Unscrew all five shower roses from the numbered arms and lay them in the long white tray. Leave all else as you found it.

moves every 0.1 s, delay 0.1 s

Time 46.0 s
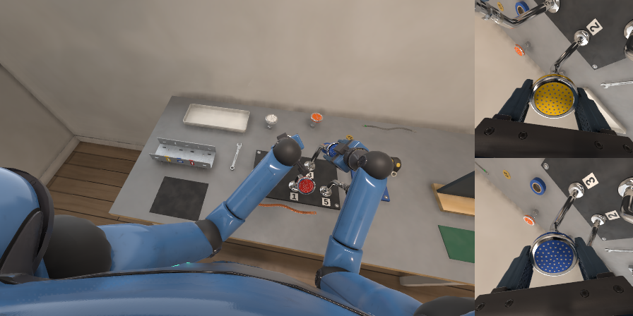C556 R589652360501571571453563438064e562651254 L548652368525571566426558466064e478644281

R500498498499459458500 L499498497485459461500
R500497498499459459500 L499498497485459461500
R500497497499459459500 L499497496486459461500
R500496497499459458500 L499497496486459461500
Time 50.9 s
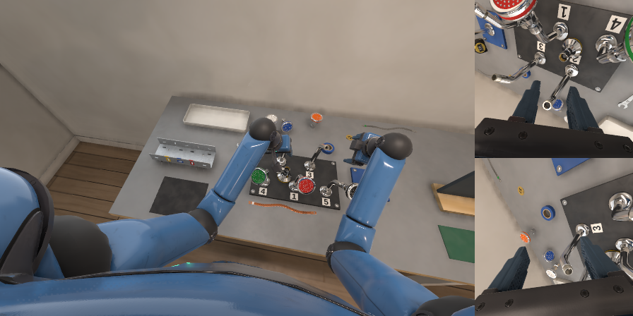C556 R609656362510584553457552426080e572645269 L545659360546586522413539531042e474643289

R535518497499546523500 L502513497511549501500
R534518498500546522500 L503513498514548498500
R533516498502545520500 L502513498516546497500
R530514498503540518500 L501513500518539497500
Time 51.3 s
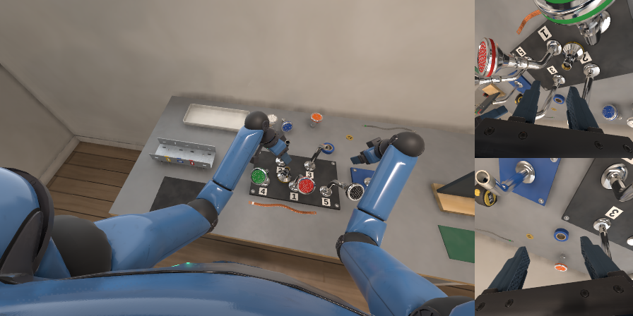C556 R625665361512589544406525475080e578642273 L546665359553585499459527587042e474640296

R524512499504533515500 L502513500517531498500
R513506499503519508500 L501508500510518499500
R504502499501506502500
hold
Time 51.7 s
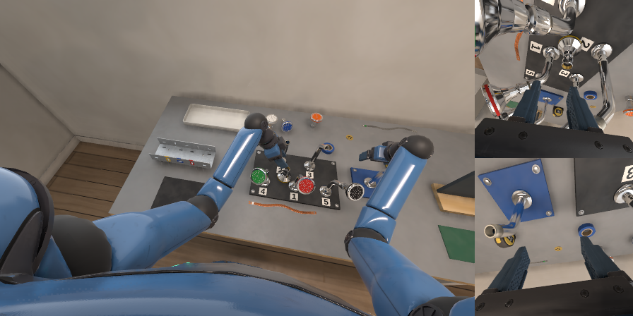C556 R635670361513590542403503523080e582640274 L546670359553584492504507600042e474639297

R499499500500500500500
hold
hold
hold
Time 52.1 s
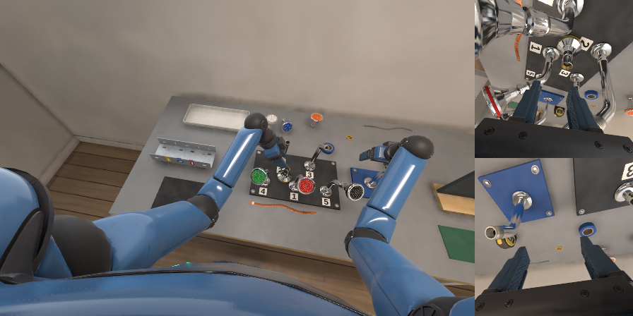C556 R635670361513590542403503524080e583640274 L546670359553584492504506600042e474639297

hold
R501500500 L501500500
hold
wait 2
L502511500
